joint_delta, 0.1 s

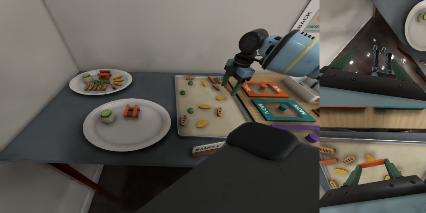R joints 98 89 -65 97 90 -95 118, 410 -571 75, 1 0 -100, -94 34 -1, 66. L joints 150 53 -80 112 125 -114 68, 373 256 310, -1 0 -100, 0 -100 0, 110. Torso joints 400. Base. Head -32 45. Camera 185 -43 426, 60 -37 -71, -53 -85 0

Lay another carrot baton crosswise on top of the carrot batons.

R533452489539495475497499 E501500
